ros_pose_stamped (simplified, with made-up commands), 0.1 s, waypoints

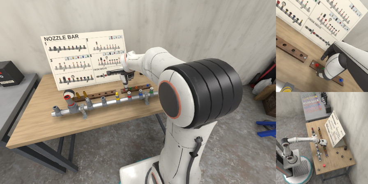R 644 51 60, -1 0 -100, 100 0 -1, 26, tips 21 33 176, 21 100 178, 9 61 105, -14 57 94, -30 56 85. Base. Camera 20 134 597, 69 -20 -70, -28 -96 0
pose: {position: {x: 0.6443, y: 0.0511, z: 0.0596}, orientation: {x: -0.707, y: -0.707, z: 0.004, w: 0.001}}
gripper: {position: 0.0265}
thumb: {thumb_x: 0.0213, thumb_y: 0.0332, thumb_z: 0.1762}
index: {index_x: 0.0212, index_y: 0.1004, index_z: 0.1779}
middle: {middle_x: 0.0091, middle_y: 0.0614, middle_z: 0.1051}
ring: {ring_x: -0.0139, ring_y: 0.0570, ring_z: 0.0937}
little: {little_x: -0.0304, little_y: 0.0556, little_z: 0.0847}
base: {forward: 0.0000, left: 0.0000, turn_left: 0.000}

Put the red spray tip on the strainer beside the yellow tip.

pose: {position: {x: 0.6457, y: 0.0504, z: 0.0565}, orientation: {x: -0.708, y: -0.706, z: 0.002, w: -0.002}}
gripper: {position: 0.0270}
index: {index_x: 0.0210, index_y: 0.0998, index_z: 0.1778}
middle: {middle_x: 0.0090, middle_y: 0.0617, middle_z: 0.1054}
ring: {ring_x: -0.0139, ring_y: 0.0571, ring_z: 0.0930}
little: {little_x: -0.0300, little_y: 0.0558, little_z: 0.0839}
base: {forward: 0.0002, left: 0.0001, turn_left: -0.001}
